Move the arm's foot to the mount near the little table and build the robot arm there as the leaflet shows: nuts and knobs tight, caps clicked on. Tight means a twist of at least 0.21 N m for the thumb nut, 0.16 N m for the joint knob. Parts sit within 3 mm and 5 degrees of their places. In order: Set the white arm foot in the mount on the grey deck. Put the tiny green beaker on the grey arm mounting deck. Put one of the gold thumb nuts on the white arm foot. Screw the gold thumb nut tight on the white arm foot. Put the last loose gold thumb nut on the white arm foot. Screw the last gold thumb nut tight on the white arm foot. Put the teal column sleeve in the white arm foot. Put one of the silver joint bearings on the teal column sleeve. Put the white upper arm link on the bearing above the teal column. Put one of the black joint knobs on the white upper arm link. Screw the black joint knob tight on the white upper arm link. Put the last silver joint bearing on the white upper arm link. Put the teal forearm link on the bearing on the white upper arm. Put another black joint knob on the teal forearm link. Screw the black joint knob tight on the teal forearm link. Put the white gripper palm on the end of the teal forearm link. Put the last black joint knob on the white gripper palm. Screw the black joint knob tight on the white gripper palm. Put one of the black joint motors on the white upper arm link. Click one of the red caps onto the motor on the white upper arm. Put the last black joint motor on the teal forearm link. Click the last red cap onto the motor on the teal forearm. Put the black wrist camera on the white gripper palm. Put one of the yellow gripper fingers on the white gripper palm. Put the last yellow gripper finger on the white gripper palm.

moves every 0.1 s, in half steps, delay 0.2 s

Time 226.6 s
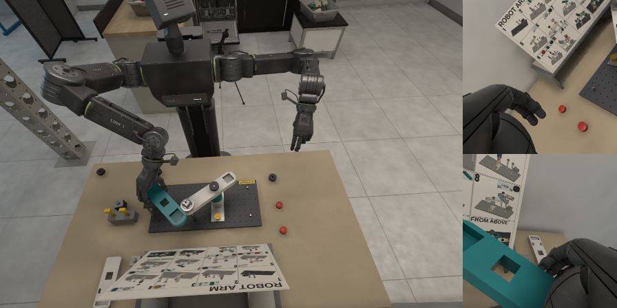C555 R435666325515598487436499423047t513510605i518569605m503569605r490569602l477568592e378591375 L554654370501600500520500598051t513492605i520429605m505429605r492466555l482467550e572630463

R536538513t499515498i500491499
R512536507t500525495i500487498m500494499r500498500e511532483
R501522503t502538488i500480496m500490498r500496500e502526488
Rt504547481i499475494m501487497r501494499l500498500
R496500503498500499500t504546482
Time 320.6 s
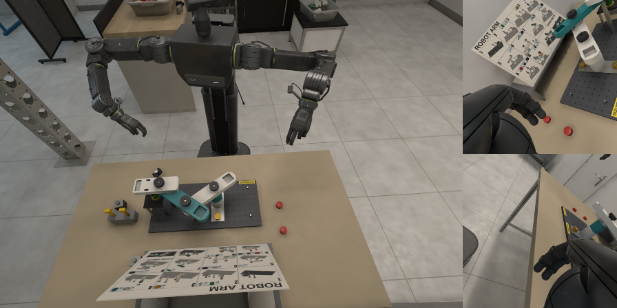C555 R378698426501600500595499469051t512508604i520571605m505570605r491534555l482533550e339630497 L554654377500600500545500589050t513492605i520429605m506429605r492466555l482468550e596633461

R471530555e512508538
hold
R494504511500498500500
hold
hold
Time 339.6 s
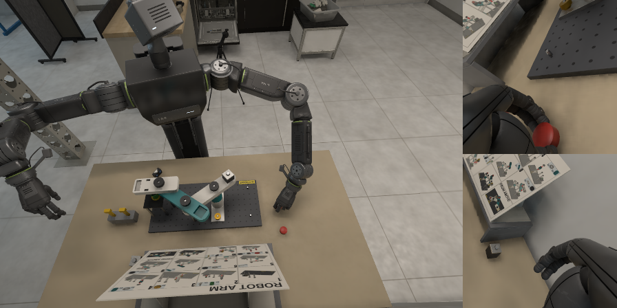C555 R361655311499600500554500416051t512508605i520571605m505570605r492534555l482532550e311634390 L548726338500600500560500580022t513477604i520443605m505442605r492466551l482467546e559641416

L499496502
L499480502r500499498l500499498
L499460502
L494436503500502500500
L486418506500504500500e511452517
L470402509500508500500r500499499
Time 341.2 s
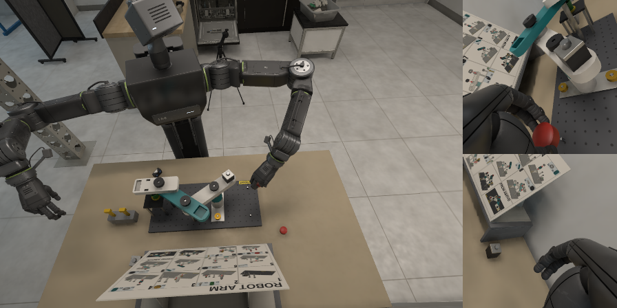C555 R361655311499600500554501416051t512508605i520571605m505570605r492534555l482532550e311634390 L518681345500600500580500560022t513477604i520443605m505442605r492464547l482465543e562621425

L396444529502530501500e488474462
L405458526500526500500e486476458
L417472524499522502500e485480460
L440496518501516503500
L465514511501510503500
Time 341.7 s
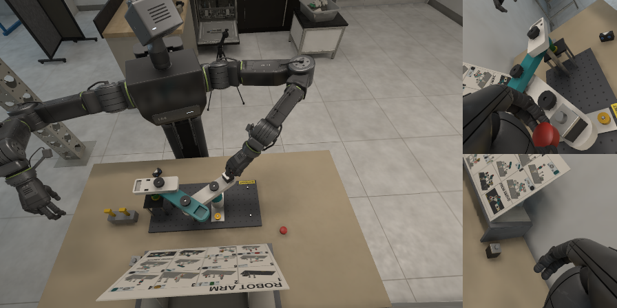C555 R361655311499600500554500416051t512508605i520571605m505570605r492534555l482532550e311634390 L498670350501600500590499544022t513477604i520443605m505442605r492464547l482465543e560616420

L486518506
L495512504
hold
hold
hold
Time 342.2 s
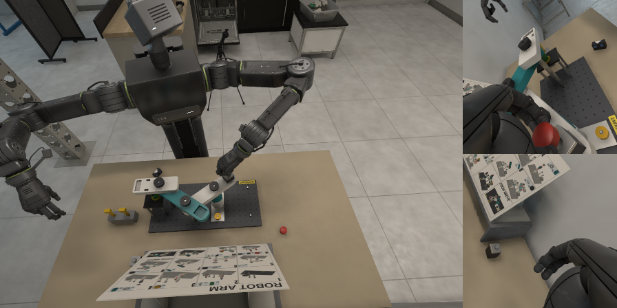C555 R361655311499600500554500416051t512508605i520571605m505570605r492534555l482532550e311634390 L492672351500600500592500539022t513477604i520443605m505442605r492464547l482465543e559615415

L501500503
L503502504
L504504505497500501500
L503506506
L503506506497500501500
L503510504
L501512503
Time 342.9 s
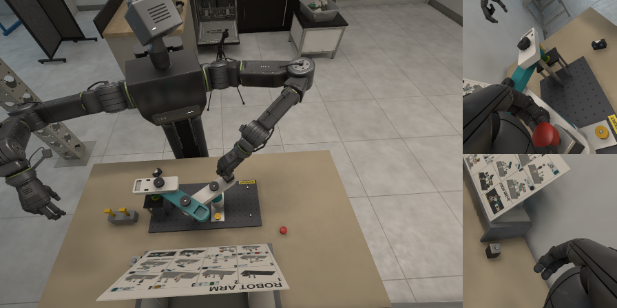C555 R361655311499600500554500416051t512508605i520571605m505570605r492534555l482532550e311634390 L493673351499600499592501539022t513477604i520443605m505442605r492464547l482465543e559616416

L502514501
L502514501
L501514503
L501510503
L501506503
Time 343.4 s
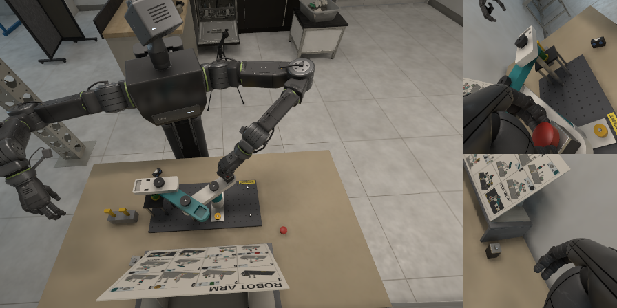C555 R361655311499600500554500416051t512508605i520571605m505570605r492534555l482532550e311634390 L493676351499600499592501539022t513477604i520443605m505442605r492464547l482465543e560617416

hold
hold
hold
R518518492500508500500 Lt502482494i498510497m500509497
R534538479500516500500 L503500504t500494498i499503499m500503499
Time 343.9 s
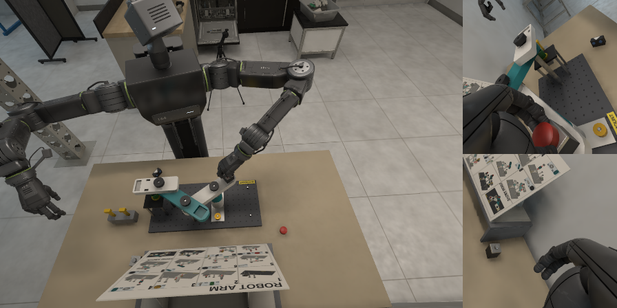C555 R361655311499600500554500416051t512508605i520571605m505570605r492534555l482532550e311634390 L493677351499600499592501539022t513477604i520443605m505442605r492464547l482465543e560618416

R552562466500522500500 L503498504t500501500i500499500m500499500
R563574459500526500500 L503494504t500501500i500499500m500499500
R572584454498528499500 L507480504500498500500t500502500i500498500m500498500
R575588454498530499500 L512466507500494500500t500502500i500498500m500498500
R577590453498532499500 L534458513500484500500t500507500i500495500m500495500r500500501l500500501
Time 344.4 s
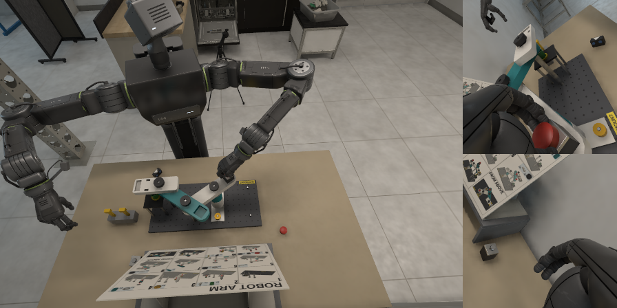C555 R369666304499600501543502410051t512508605i520571605m505570605r492534555l482532550e312631384 L493676351499600499592501539026t512479604i520441605m505440605r492464547l482465543e560618416

R577592453498532499500 L557460521500472500500t500509500i500491500m500493500r500502503l501502502
R578592451498532499500 L576464527500462500500i500494500r500501505l500501503
R578592451496532498500e573484392 L586468530500456500500i500498500m500498500r500501503l501502504
R578590451496532498500e581496394 L591470530500454500500r500500502l500501505
R573588453496532500500e590508398 L591474530501454498500r500500502
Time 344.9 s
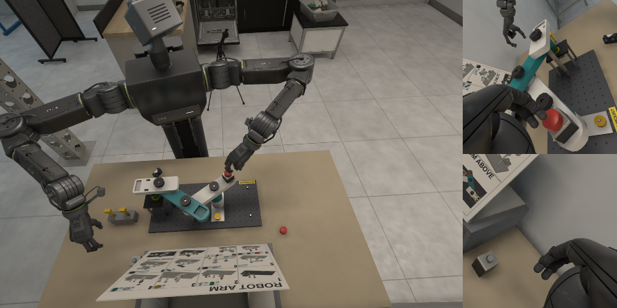C555 R385685294500600502521502402051t512508605i520571605m505570605r492534555l482532550e321625365 L503669355499600499584501554043t512488604i520432605m505433605r492466551l482467545e562618427

R566582456497528501500 L591474530501454498500
R561572462498526499500 L591476530503454499500r500500502
R551560468498522499500 L590476532502454501500
R541548474498518499500 L590478532501454498500r500500502l500500501
R526530485 L590478532501454498500
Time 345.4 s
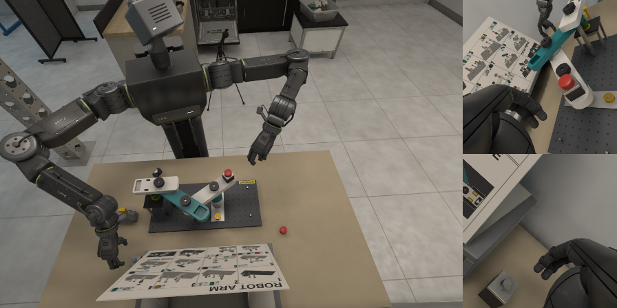C555 R401704284500600501499501400051t512508605i520571605m505570605r492534555l482532550e341628343 L524663362500600499559501581043t512489604i520433605m505433605r492466554l482468549e562625450

L591478530501454498500
R503504499498502499500 L591478530501454498500e485532546
L590480532501454498500
L590480532503454499500
L591480530503454499500
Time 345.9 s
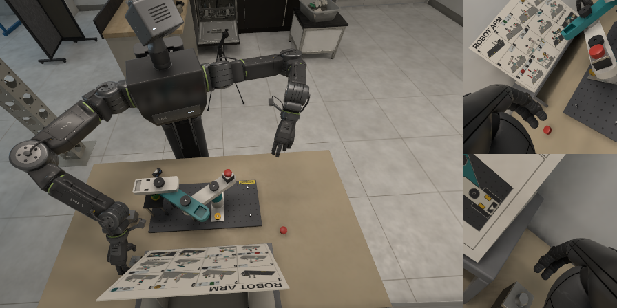C555 R404708281500600501494501400051t512508605i520571605m505570605r492534555l482532550e346631340 L543658368500600499528501596043t512489604i520433605m505433605r492466555l482468550e559632462

L587482528501454498500
L577484525501458498500
L553488519501472498500
hold
hold
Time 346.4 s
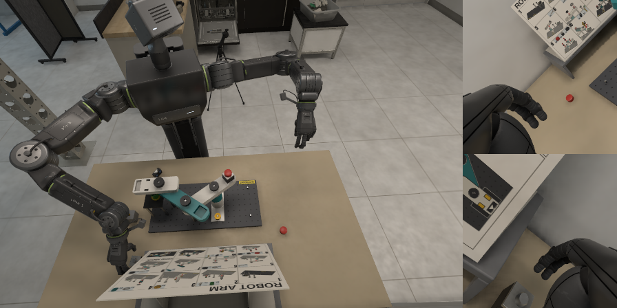C555 R404708281500600500494500400051t512508605i520571605m505570605r492534555l482532550e346631340 L559655373500600500500500600043t512489604i520433605m505433605r492466555l482468550e557635467

L502498501
hold
hold
R497514501
R496530500499502502500
R496544500e519516490
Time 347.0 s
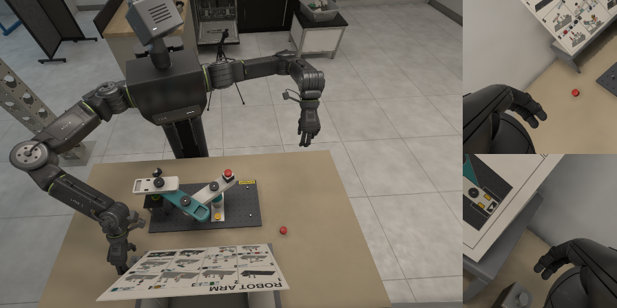C555 R404708281500600500494500400051t512508605i520571605m505570605r492534555l482532550e346631340 L562655374500600500496500600043t512489604i520433605m505433605r492466555l482468550e557635468

R497546501
R499544502
R499536502
R499522502
R499510502
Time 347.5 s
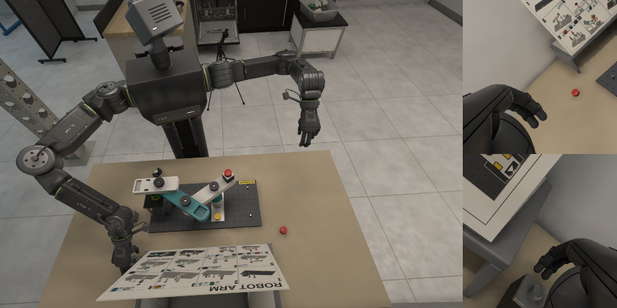C555 R404717281500600500493500400051t512508605i520571605m505570605r492534555l482532550e349634338 L562655374500600500496500600043t512489604i520433605m505433605r492466555l482468550e557634468

hold
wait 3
Rt500503500i500497500m500497500
Rt500508500i500492500m500491500
Rt500512500i500488500m500488500
Rt500511500i500490500m500495500
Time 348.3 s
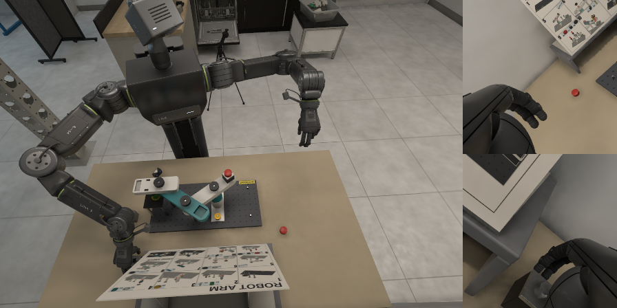C555 R404719281500600500493500400048t512509605i520569605m505569605r492534555l482532550e350636338 L562655374500600500496500600043t512489604i520433605m505433605r492466555l482468550e557634468

Rt500504500m500494500
Rt501504499i499498499m500496499
Rt501516496i499492498m499491497r500500498l501501498
Rt503527491i498488496m499487494
Rt503529490i499486496m499486494r500500498
Rt503530490i499485496m500485494r500500498l500500498
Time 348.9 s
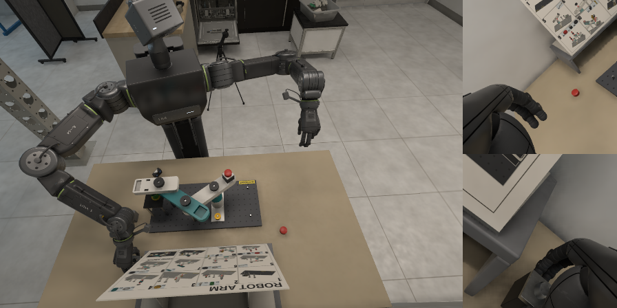C555 R404719281500600500493500400031t513517604i520560605m505560605r492534554l482533549e350636338 L562655374500600500496500600043t512489604i520433605m505433605r492466555l482468550e557634468

Rt502529490r500500498
Ri498485496r500500498l500500498
Rr500500498l500500498
hold
Rr499500498l500501498
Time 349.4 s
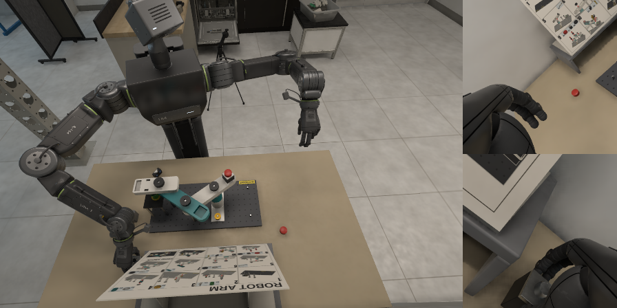C555 R404719281500600500493500400029t513518604i520559605m506559605r492534551l482533546e350636338 L562655374500600500496500600043t512489604i520433605m505433605r492466555l482468550e557634468

R497488501
R497468501
R499440502m499485495r500501499l500501499
R499414502
R499392502t502528491m499486495r500501499l500501499e476450510
R501376503500498500500e476442515
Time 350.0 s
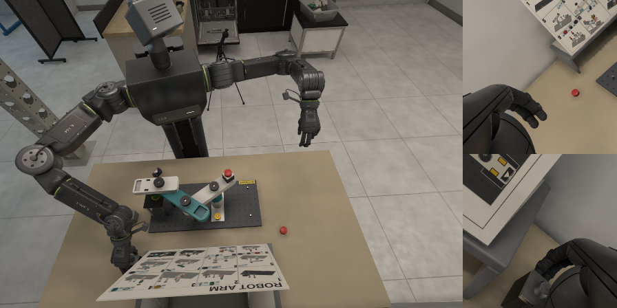C555 R404713281500600500493500400029t513518604i520559605m506559605r491534548l482535544e348634339 L561655374500600500496500600043t512489604i520433605m505433605r492466555l482468550e557634468

R504364505500496500500t502526492i499487497r500501499e478440516
R511360508500494500500t502525492m499487495e483440516
R522360514500488500500t502523493i499489497r500501499
R537362520500482500500t502522494m499488496
R551370527500476500500
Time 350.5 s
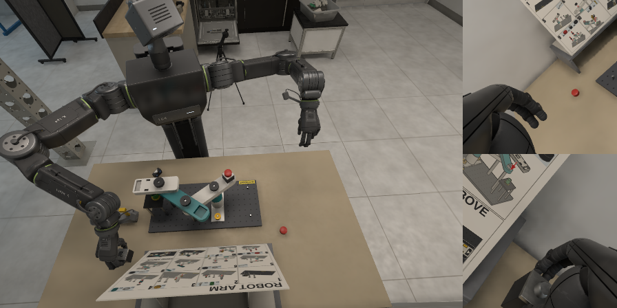C555 R405687282500600499495499400030t512518604i520559605m506560605r492536547l482535543e343623342 L561655374500600500496500600043t512489604i520433605m505433605r492466555l482468550e557635468

R567380536502468501500
R582396541502462501500e524454493
R593416547500456500500t502525492i498488497e533458488
R600436551500452500500t503526492m500487495e541466483
R603454553501452498500t503528491i499487497m500486495e544474481
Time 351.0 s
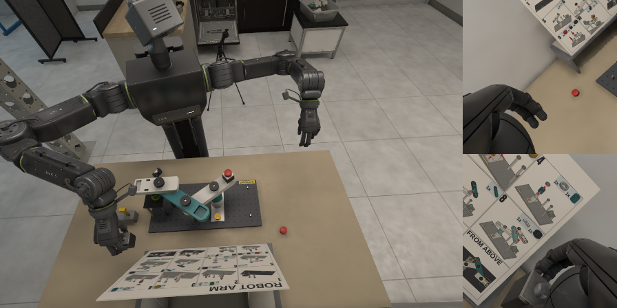C555 R418662288499600500516500401030t512517604i520559605m505559605r492536547l482535543e344613343 L561655374501600500496500600043t512489604i520433605m505433605r492466555l482468550e557635468

R603470553501452498500t503529490i499486496m499485494e548480478
R603482553501450498500e551486477
R601494554501450498500e556492475
R602504552501450498500t503528491m500486495e559498475
R602514552501452498500e561506474
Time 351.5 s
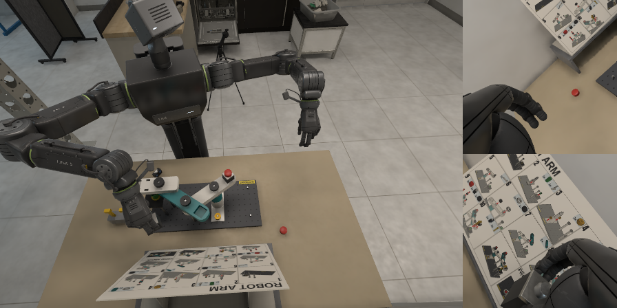C555 R442654300499600500552500415029t512517604i520559605m505559605r492536547l482535543e356606338 L562655374501600500496500600043t512489604i520433605m505433605r492466555l482468550e557634468

R602522552501452498500t502526492i498487497e569510473
R595530551501454498500t502525492i498488497m499487495e569512476
R587536546499458497500t502524493
R565540535499468497500t502523493i499489497m499488496
R541544524499480497500
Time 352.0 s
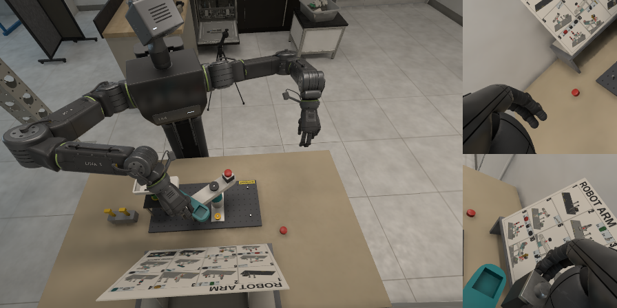C555 R461659310499600500576501435030t512517604i520559605m505559605r492536547l482535543e367607334 L562655374501600500496500600043t512489604i520433605m505433605r492466555l482468550e557634468

R520536513501490498500
R506524506
R499508502500498500500
hold
Rt502524493i499488497m500487495
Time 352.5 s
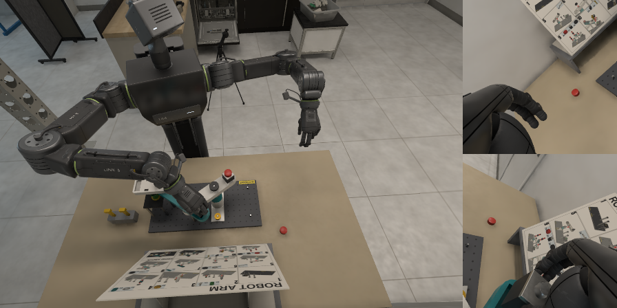C555 R469666313500600500583500444030t512517604i520559605m505559605r492536547l482535543e374611331 L562655374500600500496500600043t512489604i520433605m505433605r492466555l482468550e557634468

hold
R498498504
R498500504499498497500
R499502506499496497500
R498504504
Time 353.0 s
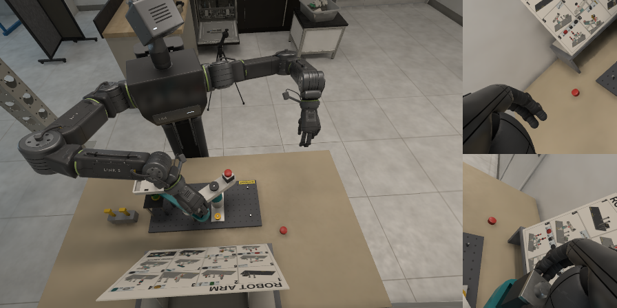C555 R469666313500600500583500445030t512517604i520559605m505559605r492536547l482535543e374612331 L562655374500600500496500600043t512489604i520433605m505433605r492466555l482468550e557635468

R498504504500496500500
R498506504500496500500
R498508504
R499512502
R497512501
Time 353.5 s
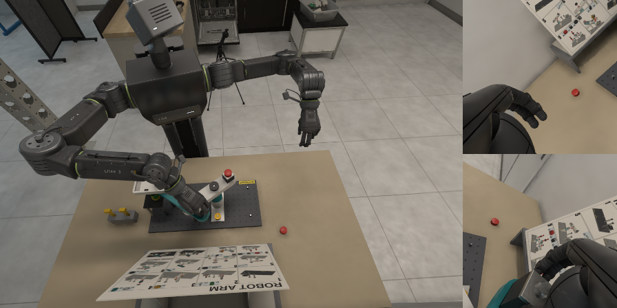C555 R469668314501600500585499447030t512517604i520559605m505559605r492536547l482535543e374613331 L562655374500600500496500600043t512489604i520433605m505433605r492466555l482468550e557635468

R497512501
R499512502
R499514502
R499512502
R496508503
